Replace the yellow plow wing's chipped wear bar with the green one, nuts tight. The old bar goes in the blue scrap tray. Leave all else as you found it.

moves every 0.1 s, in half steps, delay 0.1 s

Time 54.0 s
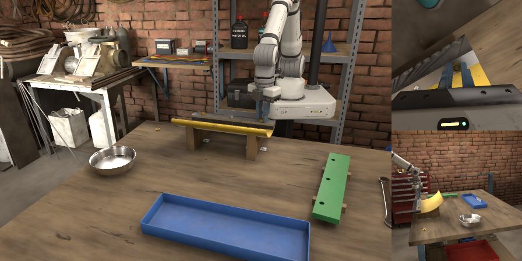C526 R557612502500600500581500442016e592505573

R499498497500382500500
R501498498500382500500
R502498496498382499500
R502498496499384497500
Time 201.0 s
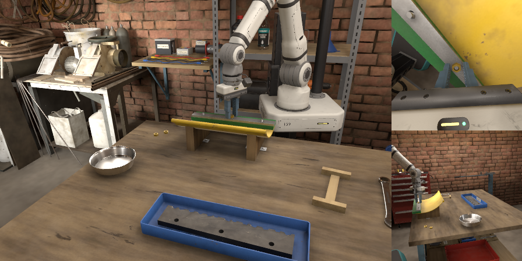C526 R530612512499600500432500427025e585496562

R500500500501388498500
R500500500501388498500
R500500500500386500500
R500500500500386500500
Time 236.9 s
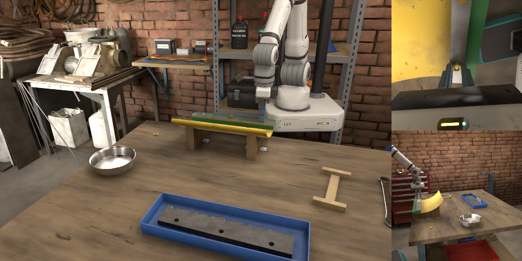C526 R556612502500600500542500591016e595494562

R501500498500618500500
R501500498500618500500
R501500498500618500500
R501500498500618500500
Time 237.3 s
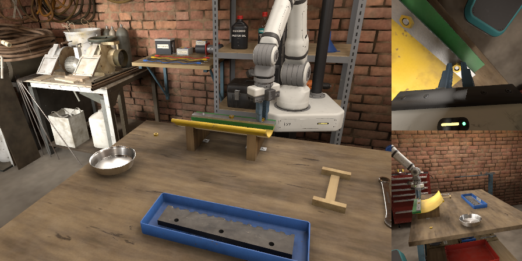C526 R556612502500600500596500529016e595494562

R499500497500616500500
R499500497500616500500
R499500497499618502500
R499500497499618502500
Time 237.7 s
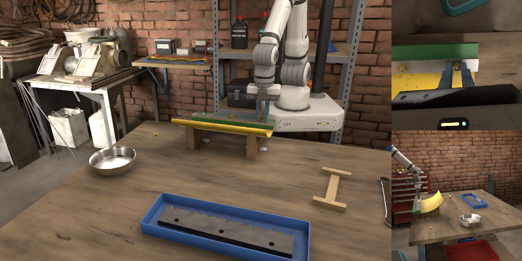C526 R557612502500600500586500449016e595494562

R499500497500618500500
R498500499500618500500
R498500499499618502500
R498500499499618502500
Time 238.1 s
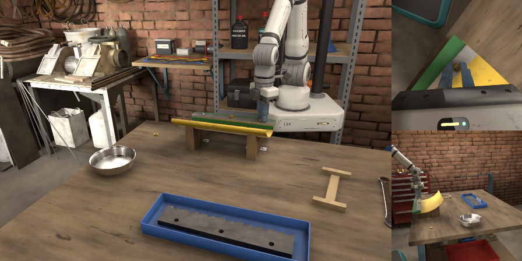C526 R557612502500600500520500402016e595494562

R498500499499618502500
R498500499500616500500
R498500499500616500500
R498500499500618500500
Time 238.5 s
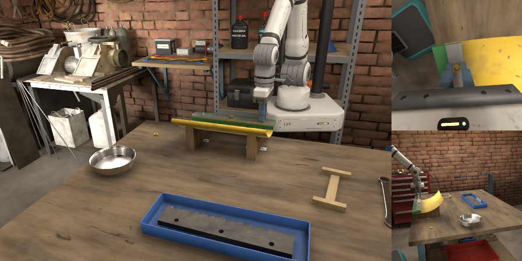C526 R557612502500600500441500419016e595494562

R497500501502618501500
R497500501502618501500
R499500502502618501500
R499500502499610502510
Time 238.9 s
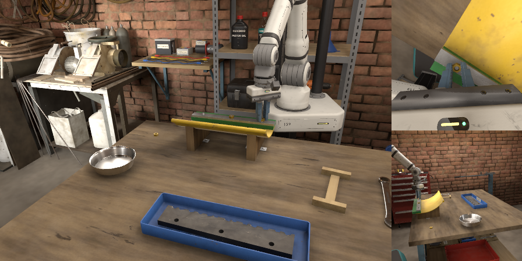C526 R557612501500600500400500490016e595494562

R499500502499570502509
R499498502502528501500
hold
R501500498500492500500
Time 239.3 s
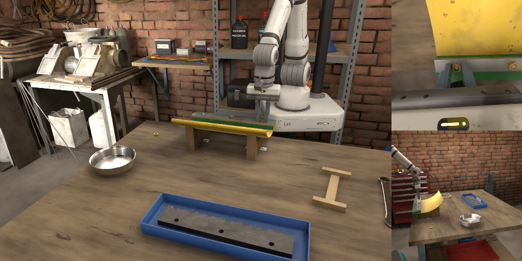C526 R556612502500600500405500532025e595494562

R501500498500454500500
R500500500500414500500
R500500500500392500500
R500500500500388500500
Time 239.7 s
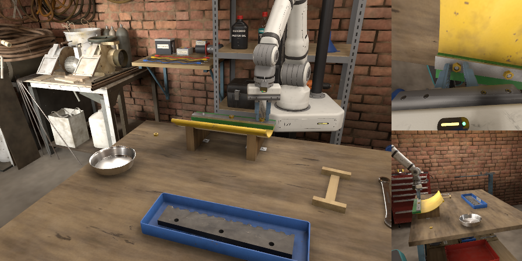C526 R556612501500600500400500492025e595494562

R500500500500386500500
R500500500501386498500
R500500500501386498500
R500500500500388500500
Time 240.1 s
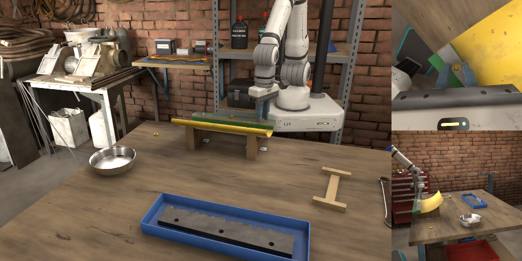C526 R556612502500600500437500423025e595494562

R500500500500388500500
R499498502500386500500
R500500500501386498500
R500500500501386498500
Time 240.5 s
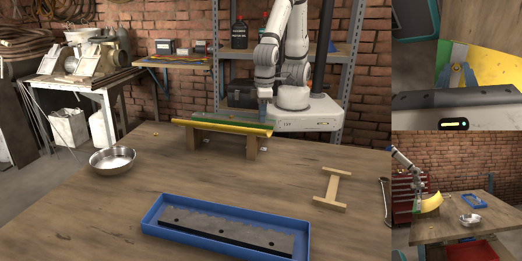C526 R556612502500600500512500401025e595494562

R500500500500388500500
R500498500500388500500
R502498501500386500500
R500500500500386500500
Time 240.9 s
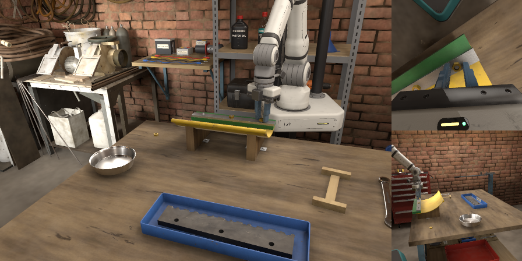C526 R556612502500600500580500439025e595494562

R500500500500386500500
R500500500500388500500
R500500500501386498500
R500500500501386498500
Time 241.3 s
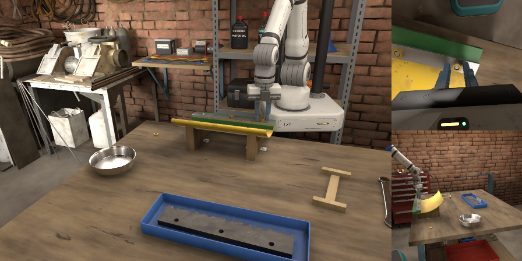C526 R557612501500600500599500515025e595494562

R500500500500386500500
R500500500500388500500
R500500500500388500500
R500500500500386500500
